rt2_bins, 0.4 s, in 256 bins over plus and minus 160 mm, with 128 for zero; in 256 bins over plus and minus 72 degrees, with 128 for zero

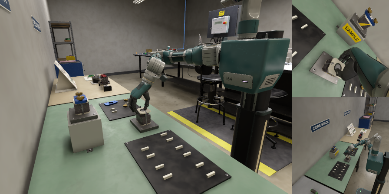R 458 -224 82, -14 -12 -98, 99 -4 -13, 29, tips 15 29 122, 21 73 125, 4 74 125, -13 71 122, -28 71 109. Base. Camera 780 460 390, -43 -85 -31, -89 46 -3

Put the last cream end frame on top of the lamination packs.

0 132 128 135 128 127 128 220 128 129 128 128 128 128 128 128 128 128 128 128 128 128 128 128 128 128
